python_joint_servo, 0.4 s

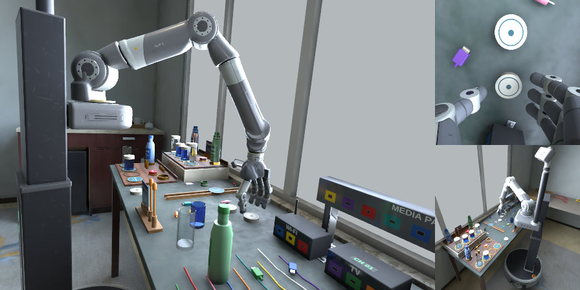R joints 38 59 -2 93 -2 32 -59, 511 -363 64, 3 1 -100, 99 11 3, 70, tips 0 -48 176, 30 46 178, 0 46 178, -30 46 178. Torso joints 877. Base. Camera -201 -937 421, 66 73 -15, 75 -66 8
arm.servo_j([0.662, 1.032, -0.034, 1.614, -0.026, 0.557, -1.030])
arm.gripper.move(0.070)
arm.move_thumb(0.000, -0.048, 0.176)
arm.move_index(0.030, 0.046, 0.178)
arm.move_middle(0.000, 0.046, 0.178)
arm.move_ring(-0.030, 0.046, 0.178)
torso.move(0.877)
base.move(0.000, 0.000, 0.000)

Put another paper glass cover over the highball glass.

arm.servo_j([0.669, 1.061, -0.033, 1.591, -0.024, 0.542, -1.030])
arm.gripper.move(0.071)
arm.move_thumb(0.000, -0.049, 0.176)
